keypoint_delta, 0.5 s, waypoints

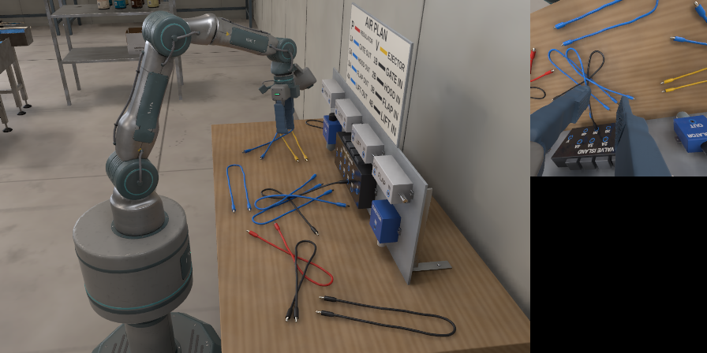R 70 654 1464, 10 99 -11, 42 5 91, 44. Base. Camera 1663, -1 50 87, 100 1 0

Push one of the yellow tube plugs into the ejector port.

R456527598519513583576466518 B500500500
